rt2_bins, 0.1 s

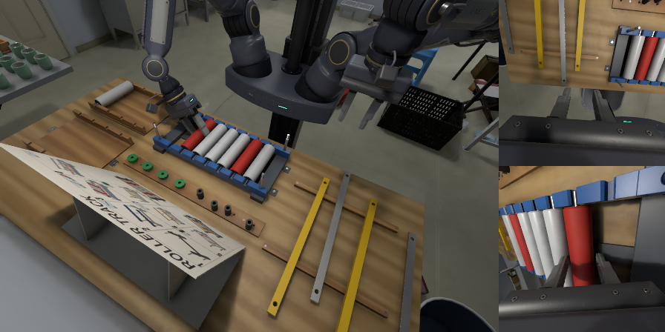R 453 -114 841, -2 58 -82, 2 -82 -58, 47. L 406 297 1060, 0 0 -100, 2 -100 0, 36. Camera 878 279 1372, -57 -27 -77, -50 86 7

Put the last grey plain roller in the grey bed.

0 129 122 136 128 128 128 139 128 128 128 128 128 128 172
